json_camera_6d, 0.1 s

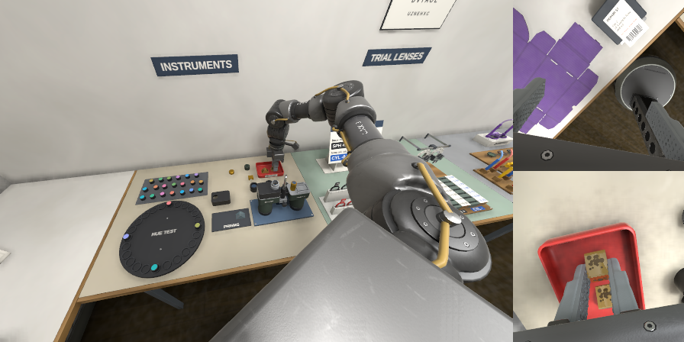R 90 -20 853, 0 72 69, 14 69 -71, 21. L -613 257 21, 0 72 70, 78 -44 45, 110. Base. Head -39 44. Camera 1469, 0 -72 -70
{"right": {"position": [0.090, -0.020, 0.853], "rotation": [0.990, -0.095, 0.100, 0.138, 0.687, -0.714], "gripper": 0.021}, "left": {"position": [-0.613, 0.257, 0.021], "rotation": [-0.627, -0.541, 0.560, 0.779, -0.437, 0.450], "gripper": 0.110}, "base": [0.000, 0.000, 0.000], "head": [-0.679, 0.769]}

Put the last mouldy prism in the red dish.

{"right": {"position": [0.090, -0.014, 0.859], "rotation": [0.991, -0.094, 0.100, 0.137, 0.688, -0.712], "gripper": 0.000}, "left": {"position": [-0.613, 0.258, 0.021], "rotation": [-0.628, -0.541, 0.559, 0.778, -0.437, 0.451], "gripper": 0.110}, "base": [0.000, 0.000, 0.000], "head": [-0.678, 0.769]}
